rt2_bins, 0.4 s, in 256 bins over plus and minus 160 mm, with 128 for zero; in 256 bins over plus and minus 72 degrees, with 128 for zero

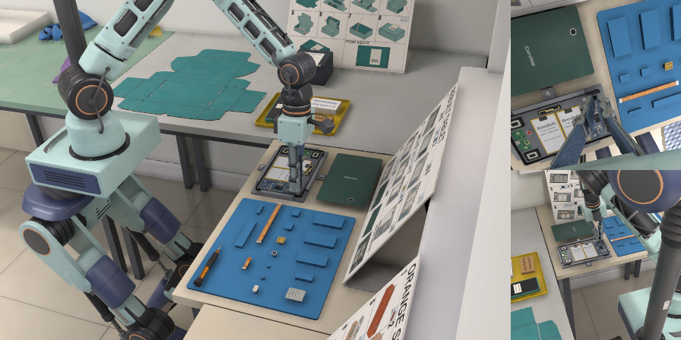R 503 98 819, 0 -14 -99, 1 -99 14, 8. Base. Camera 889 -959 1642, -35 75 -57, 93 37 -8

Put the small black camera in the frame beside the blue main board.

0 129 127 124 128 128 128 240 128 128 128
